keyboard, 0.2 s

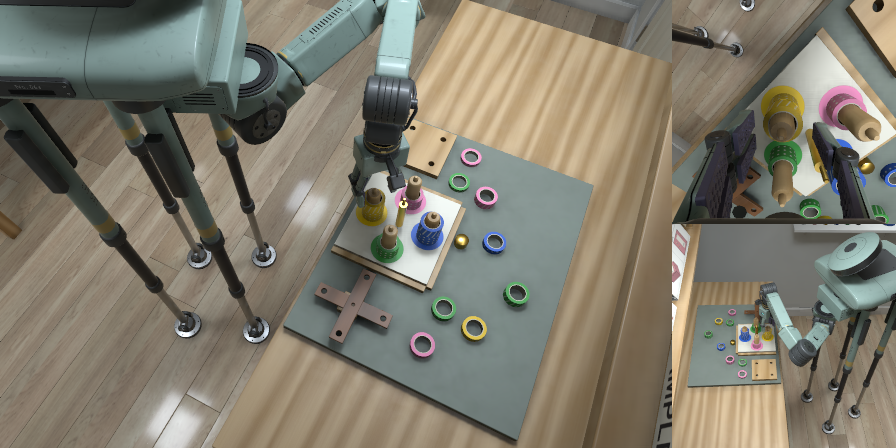R 76 833 532, 0 100 -1, 95 1 32, 58. Base. Camera 1819, 0 88 48, 100 0 0

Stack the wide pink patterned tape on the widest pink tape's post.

> d9 r35 w1 q2
